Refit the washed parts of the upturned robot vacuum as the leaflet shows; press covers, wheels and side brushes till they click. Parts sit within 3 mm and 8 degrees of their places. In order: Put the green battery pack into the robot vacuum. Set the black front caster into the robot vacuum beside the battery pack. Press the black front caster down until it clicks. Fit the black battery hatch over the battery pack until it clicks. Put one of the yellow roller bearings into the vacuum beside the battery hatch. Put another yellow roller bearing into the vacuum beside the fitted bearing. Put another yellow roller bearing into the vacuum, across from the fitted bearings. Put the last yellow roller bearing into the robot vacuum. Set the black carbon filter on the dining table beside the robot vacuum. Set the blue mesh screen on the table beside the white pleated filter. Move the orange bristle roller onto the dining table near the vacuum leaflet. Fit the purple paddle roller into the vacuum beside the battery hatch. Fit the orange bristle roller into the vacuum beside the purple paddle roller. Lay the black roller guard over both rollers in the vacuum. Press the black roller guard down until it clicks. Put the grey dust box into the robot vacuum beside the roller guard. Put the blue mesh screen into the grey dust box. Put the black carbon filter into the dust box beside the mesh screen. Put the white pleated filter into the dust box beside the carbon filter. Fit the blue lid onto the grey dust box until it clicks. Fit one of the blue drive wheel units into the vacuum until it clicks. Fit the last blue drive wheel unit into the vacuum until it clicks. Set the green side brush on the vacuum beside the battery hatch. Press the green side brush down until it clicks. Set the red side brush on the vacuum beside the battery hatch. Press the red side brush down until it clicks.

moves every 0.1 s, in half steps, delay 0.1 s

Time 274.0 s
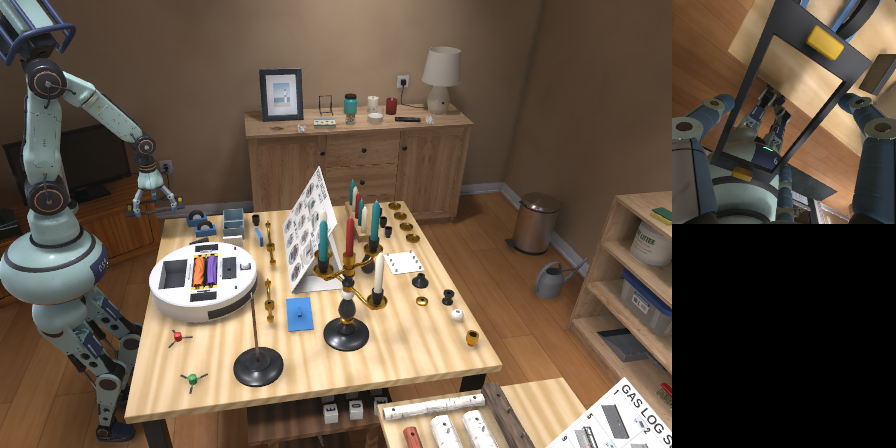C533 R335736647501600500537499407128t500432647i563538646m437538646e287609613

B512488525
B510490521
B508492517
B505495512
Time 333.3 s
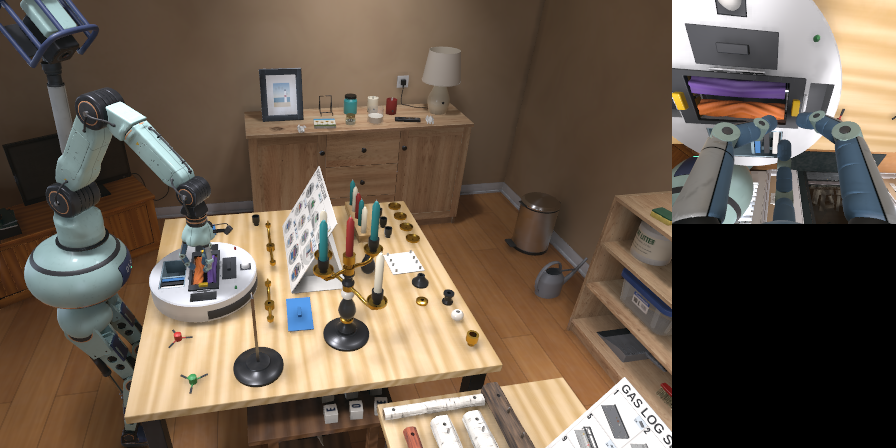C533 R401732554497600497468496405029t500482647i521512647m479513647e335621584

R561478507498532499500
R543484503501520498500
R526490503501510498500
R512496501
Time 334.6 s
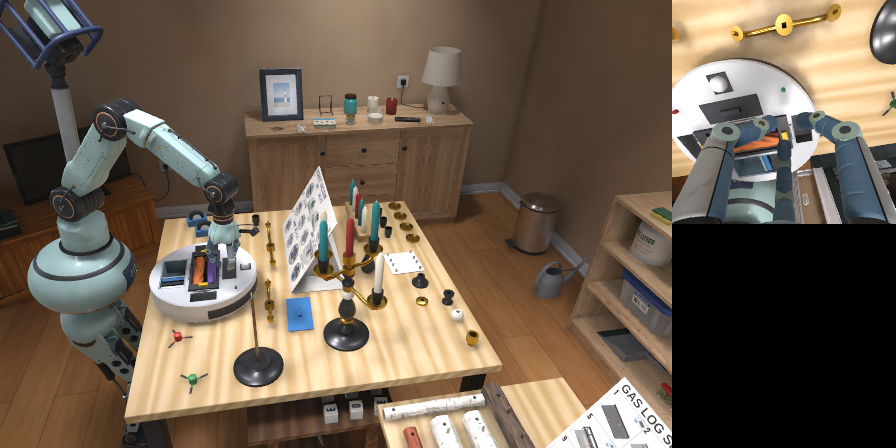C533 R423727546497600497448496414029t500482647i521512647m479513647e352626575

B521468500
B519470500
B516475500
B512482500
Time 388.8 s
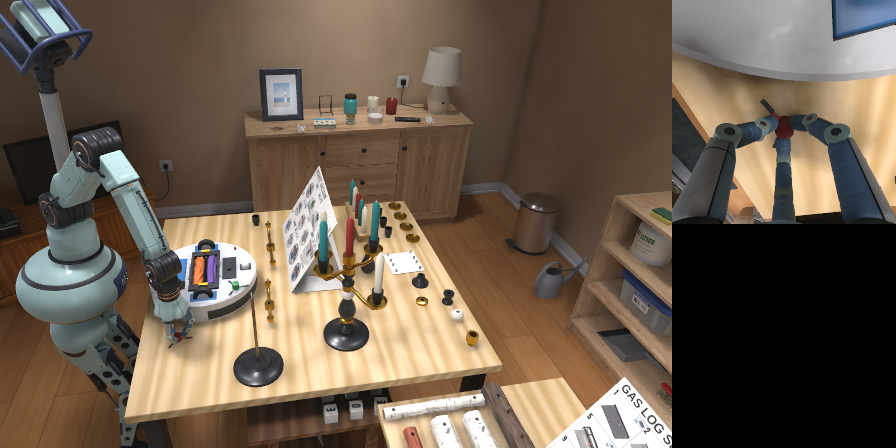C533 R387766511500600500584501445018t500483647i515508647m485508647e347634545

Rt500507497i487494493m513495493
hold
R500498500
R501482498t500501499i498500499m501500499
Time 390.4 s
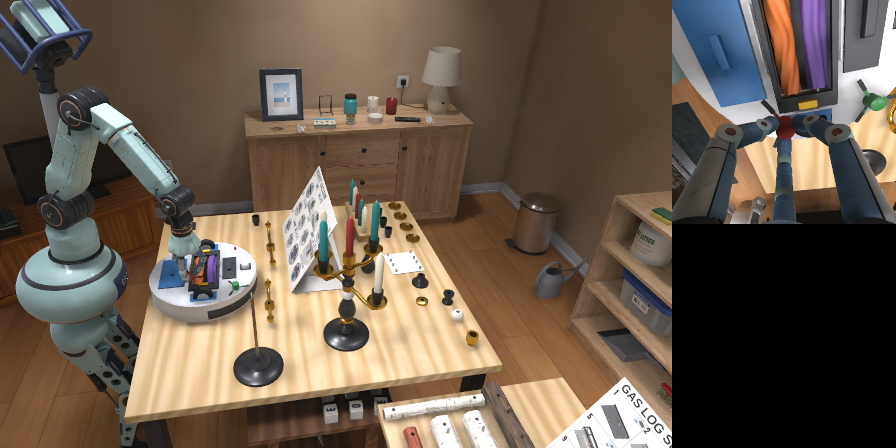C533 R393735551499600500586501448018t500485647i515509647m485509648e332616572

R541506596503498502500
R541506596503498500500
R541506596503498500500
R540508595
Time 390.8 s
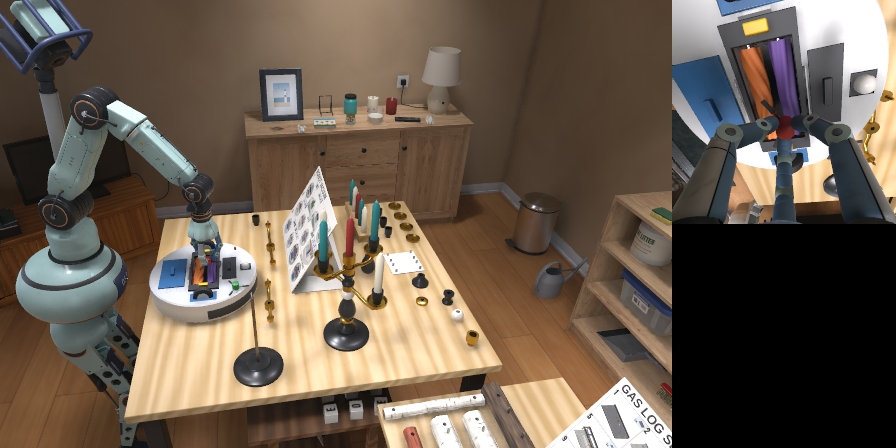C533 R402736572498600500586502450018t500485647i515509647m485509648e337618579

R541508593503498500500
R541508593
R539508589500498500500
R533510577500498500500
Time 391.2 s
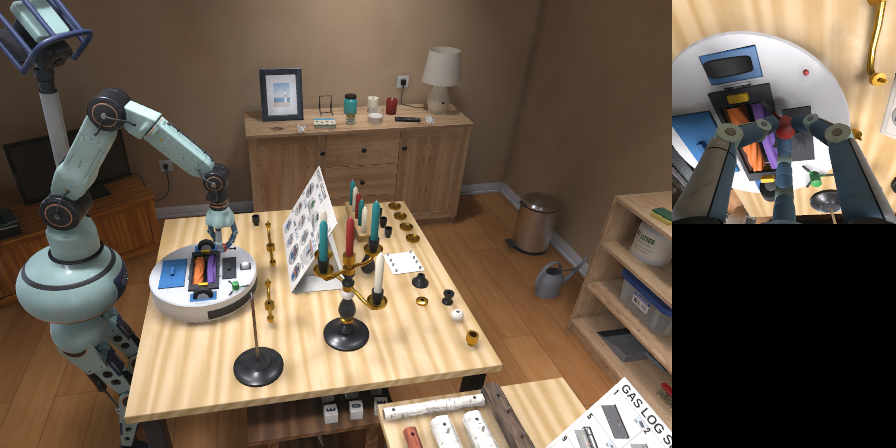C533 R410738592497600501587503451018t500485647i515509647m485509648e344623587

R526512561
R517512536
R510512520
R504508508
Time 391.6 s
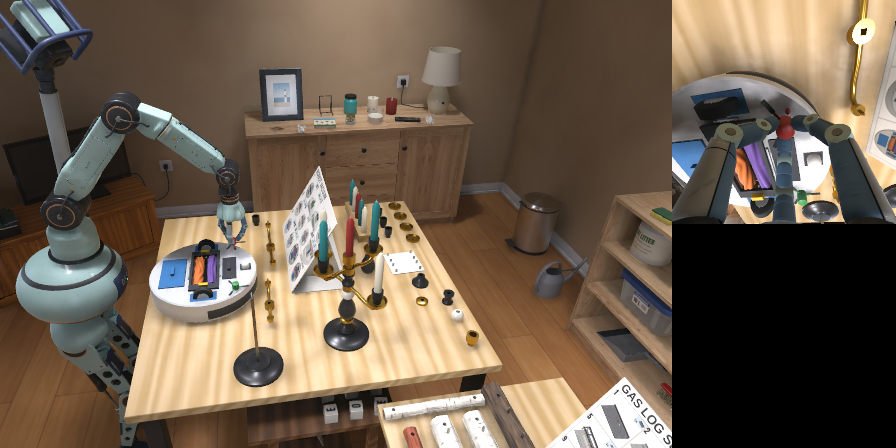C533 R415740602497600501587503451018t500485647i515509647m485509648e348626591

hold
R500500500
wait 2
R500506500497498498500
R500512503494498498500
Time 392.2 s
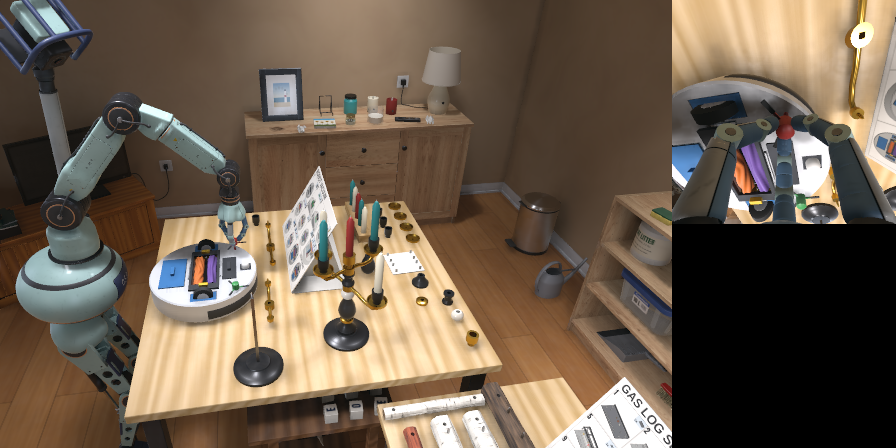C533 R415741602498600501587502451018t500485647i515509647m485509648e348626592

R500510503494500498500
R500508503495500496500
R500508500
R500510500
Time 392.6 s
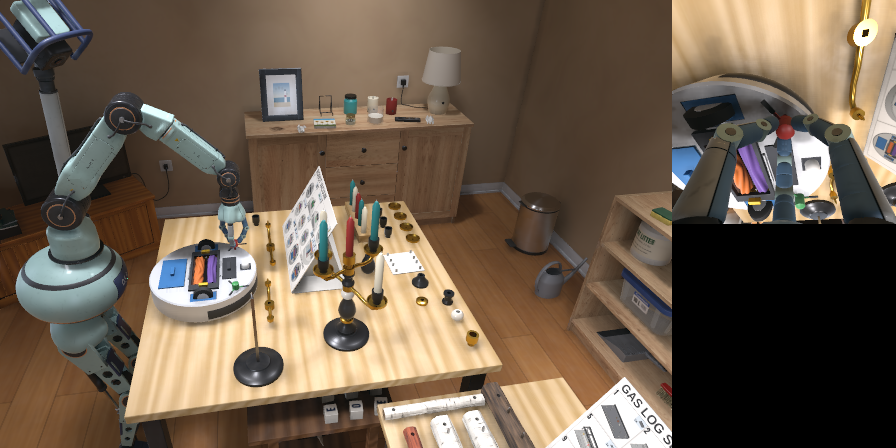C533 R415743603500600497588499452018t500485647i515509647m485509648e348627593

R501510498
R500508500
hold
R500502500
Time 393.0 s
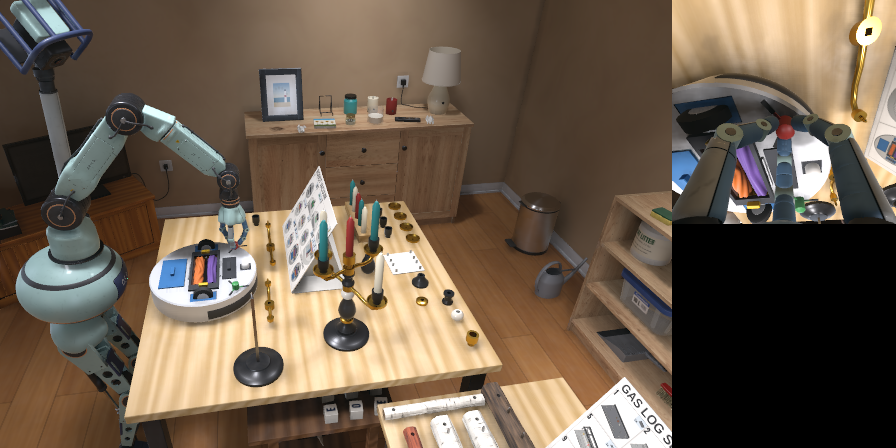C533 R415745602500600497588499452018t500485647i515509647m485509648e349627593

hold
hold
R500504500
R500508500
R500508500
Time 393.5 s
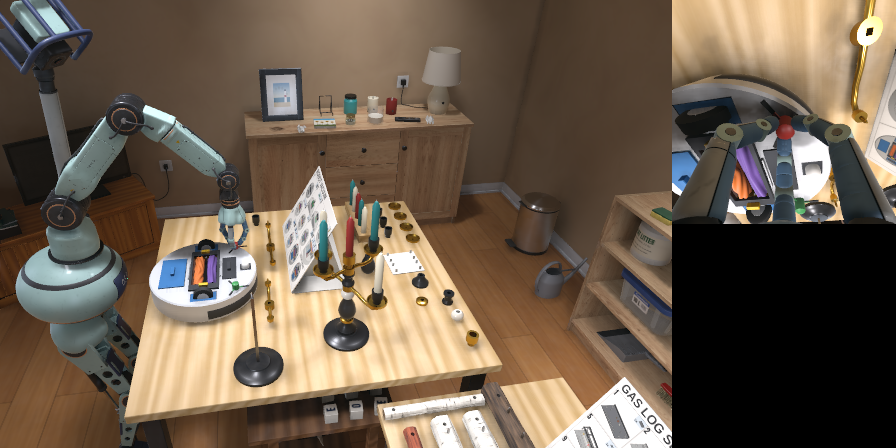C533 R415746602500600497588499452018t500485647i515509647m485509648e350628593

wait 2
Rt500500499i499499500m501499499
Rt500500499
Rt500499500i501501500m499500500
Rt500497500i502502500m498502500
Rt500495501i504503500m496503500
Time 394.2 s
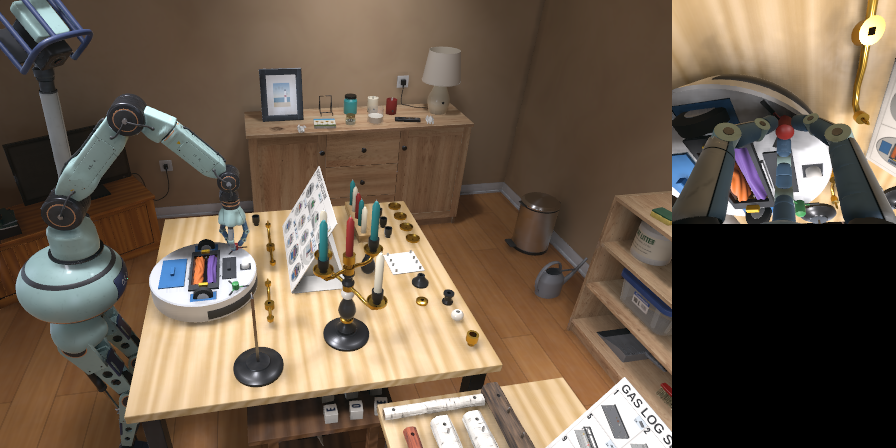C533 R415746602500600497588499452021t500483647i516510648m483510648e350628593

Rt500491500i508504499m493504499
Rt500494500i505502499m495503499
Rm497501499
hold
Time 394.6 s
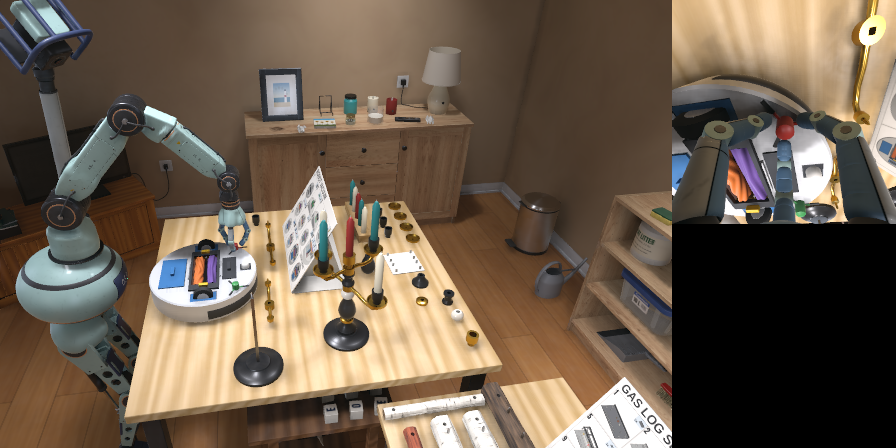C533 R415747602500600497588499452035t500475647i522513647m478513647e350628593

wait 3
R500488500t500506500i496497500m504498500
R501476498
R502476497t500506500i496497500m504498500
R502484497t500506500i495498500m504497500
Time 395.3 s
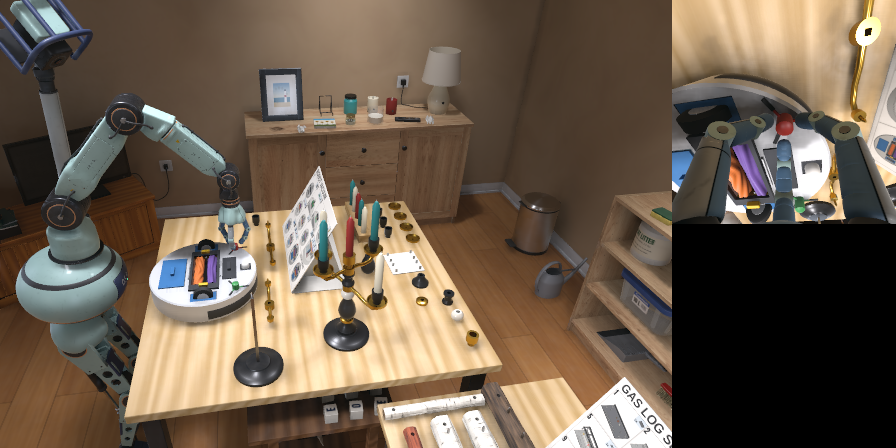C533 R415743602500600497588499452027t500480647i519511647m481511647e348627593

R503492500t500506500i495498500m504497500
R500498500499500502500t500506500i495498500m504497500
R500508500t500506500i495497500m505498500
R500516500t500506500i495497500m505498500
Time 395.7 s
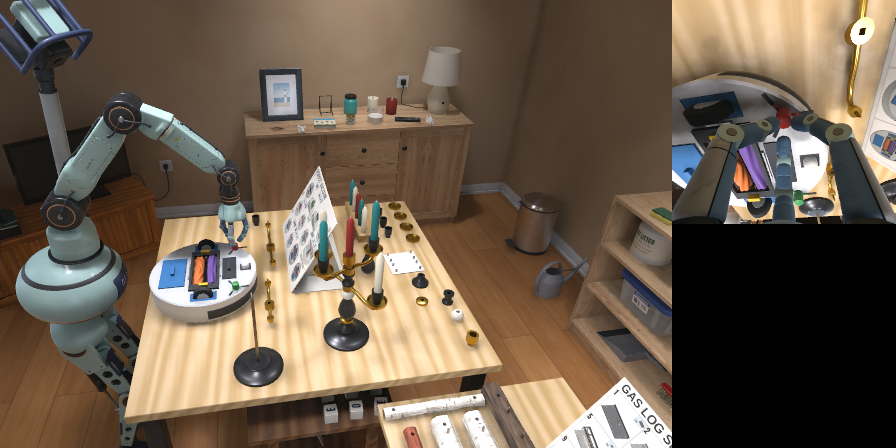C533 R415742602499600496588499452015t500487647i514508647m485508647e348627593

R500520500t500506500i495497500m505498500
R500520500t500501500i495497500m505497500
R501524498i500499499m505497499
R502528497t500507497i491494495m508495496
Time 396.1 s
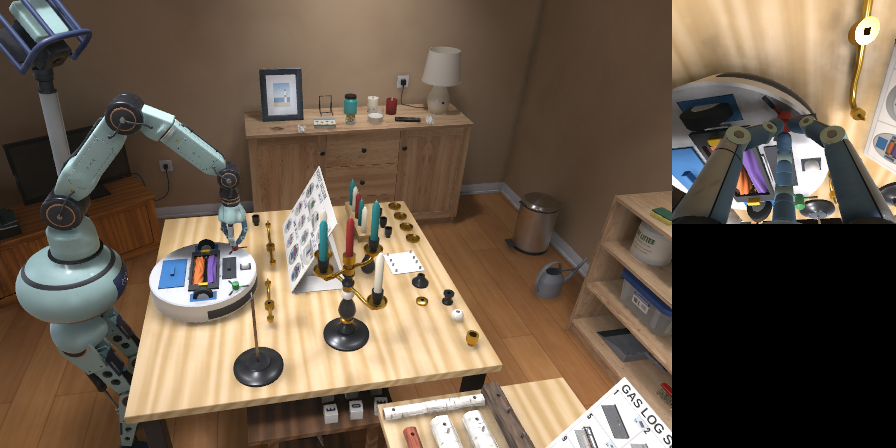C533 R415744602500600497588499452007t500491647i511507648m490506647e349627593

R501528498t500508497
hold
hold
R504500498t500505498i493495497m506496497
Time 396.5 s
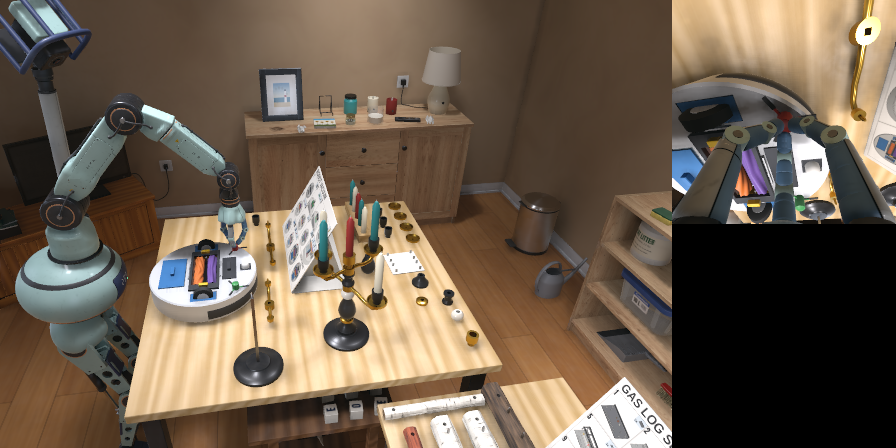C533 R415744602500600497588499452007t500491647i511508647m490507647e349627593

R504478498t500502499i498498499m502499499
R504464498t500499500i501501500m499501500
R500464497t500489501i509505501m491505501
R498480499t500481501i516509501m485508501
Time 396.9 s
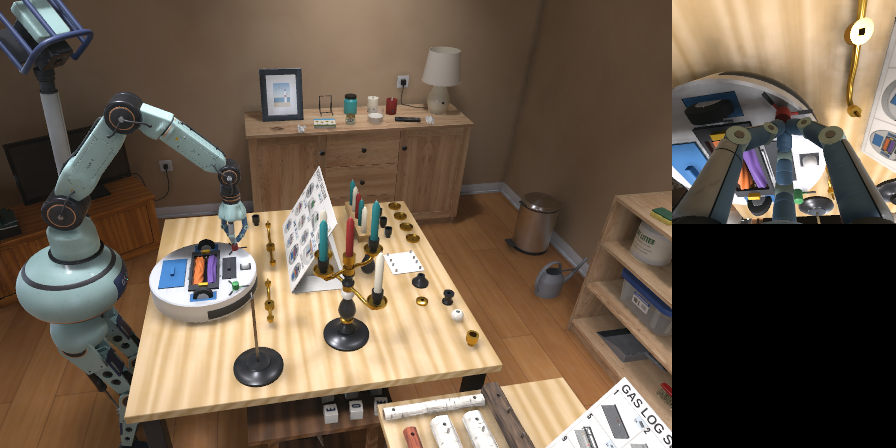C533 R416739602499600496588499452005t500492646i510507647m491506647e346625592

R502492501i512506500m487507500
R502498501
hold
hold
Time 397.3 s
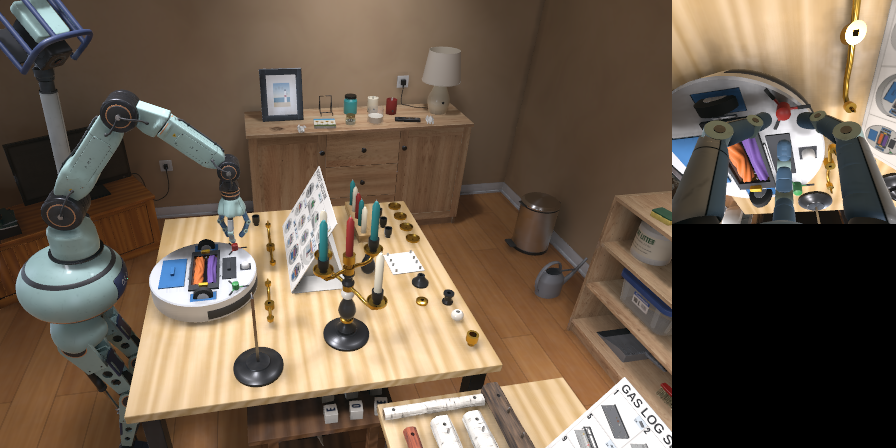C533 R415737602499600496588499452036t500474647i523513647m477513647e346625592

hold
hold
R496484499t500489500i510505500m491505500
R487466497t500477500i520511500m481511500
R464450494m482510500
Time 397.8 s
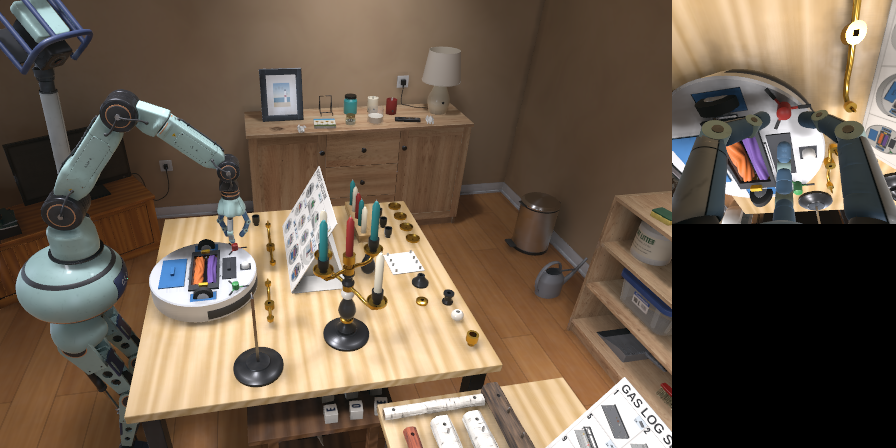C533 R415735602499600496588499452047t500468647i527516647m473516647e343623592

R443446491t500486499
R427452489t500495499
R423464488
R433474488
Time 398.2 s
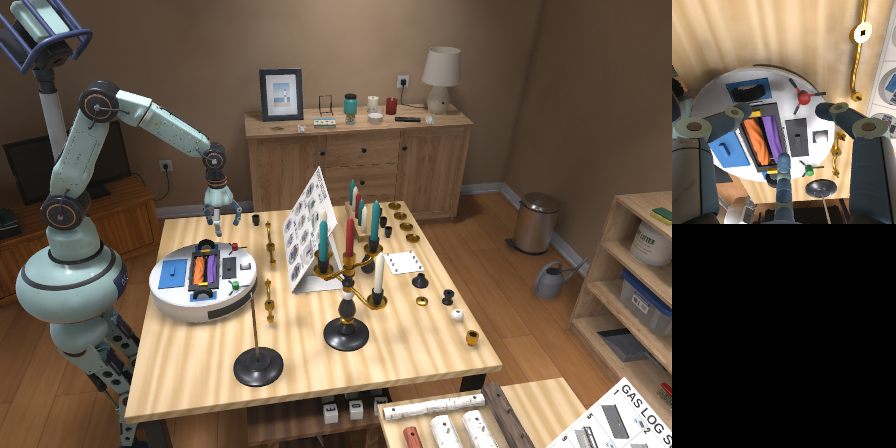C533 R402724600500600496588498452082t500450646i542524647m458524647e328614589

R446482491
R464490494
R480494497
R491498498
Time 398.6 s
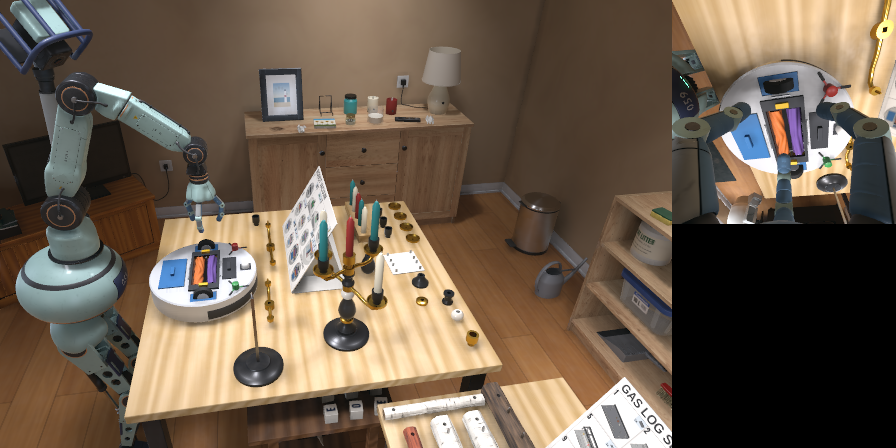C533 R391721598500600496588499452083t500450646i543525647m457525647e320611588

hold
hold
hold
hold
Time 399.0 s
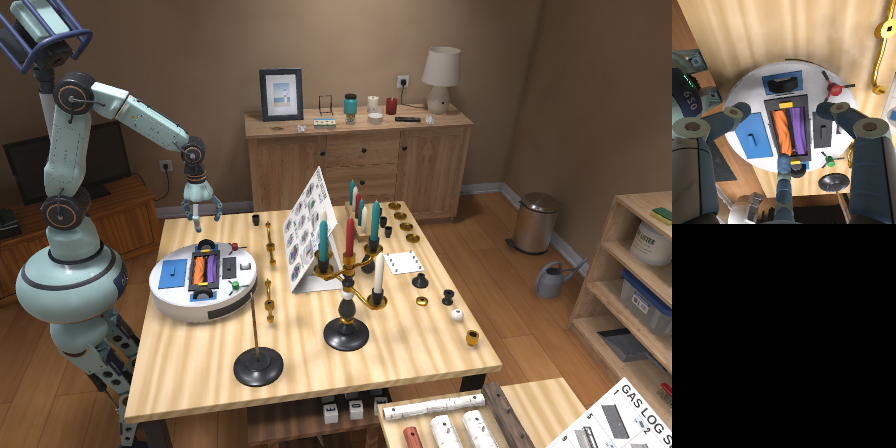C533 R391721598499600496588499452083t500450646i543525647m457525647e320611588

hold
hold
hold
hold
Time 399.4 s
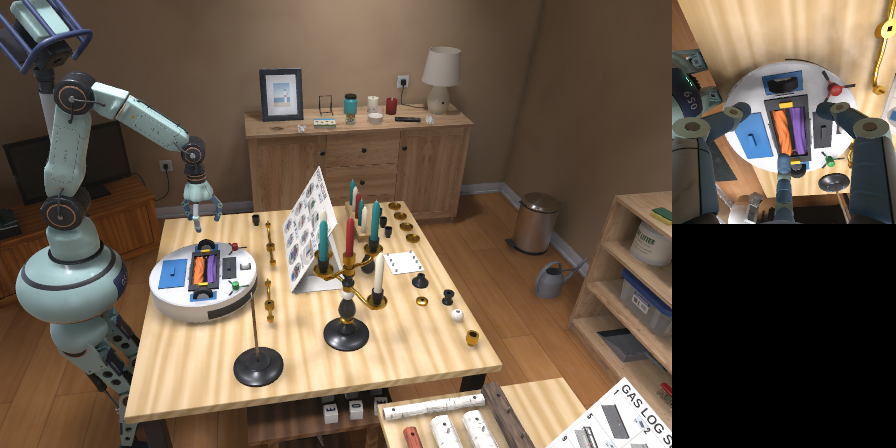C533 R391721598499600496588499452083t500450646i543525647m457525647e320611588

hold
hold
hold
hold
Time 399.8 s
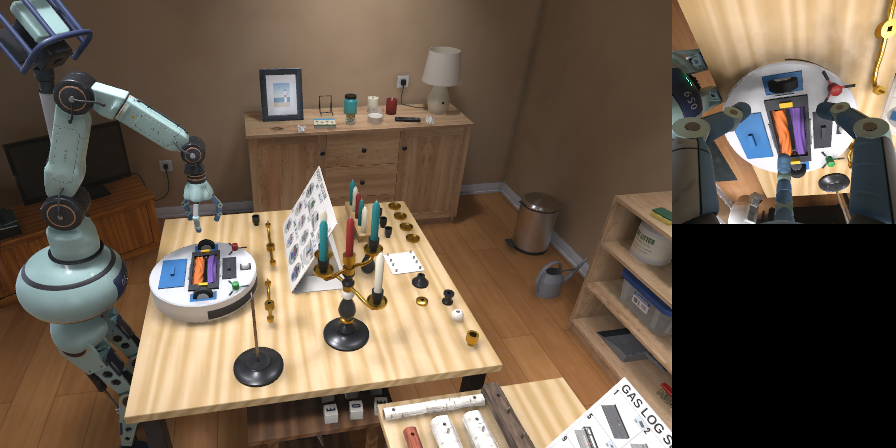C533 R391721598499600496588499452083t500450646i543525647m457525647e320611588

done
